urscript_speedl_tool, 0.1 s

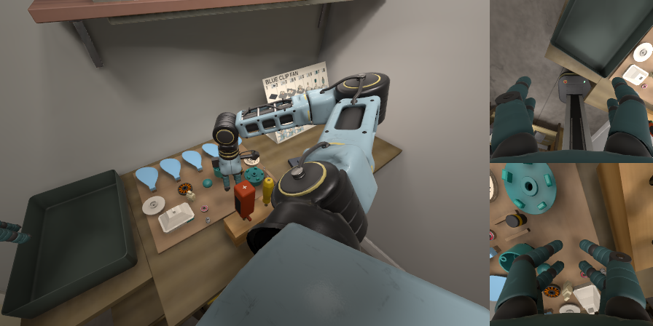R -45 511 415, 1 100 1, 20 0 -98, 23, tips 18 -20 131, 19 19 131, -19 19 131, -19 -19 131. L -426 319 90, 0 100 0, 47 0 88, 112, tips 19 66 131, 19 -66 131, -19 -66 131, -19 66 131. Base. Head -62 45. Camera 1400, 0 71 71, 100 0 0

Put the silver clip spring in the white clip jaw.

speedl(in_tool([-0.241, 0.134, 0.003, -0.02, -0.01, -1.04]), a=5) # right
rq_move(203) # right
set_thumb([0.000, 0.000, 0.000]) # right
set_index([0.000, 0.000, 0.000]) # right
set_middle([0.000, 0.000, 0.000]) # right
set_ring([0.000, 0.000, 0.000]) # right
speedl(in_tool([0.000, 0.000, 0.000, 0.00, 0.00, 0.00]), a=5) # left
rq_move(0) # left
set_thumb([0.000, 0.000, 0.000]) # left
set_index([0.000, 0.000, 0.000]) # left
set_middle([0.000, 0.000, 0.000]) # left
set_ring([0.000, 0.000, 0.000]) # left
set_base([0.000, 0.000, 0.00])
set_head([0.00, 0.00])
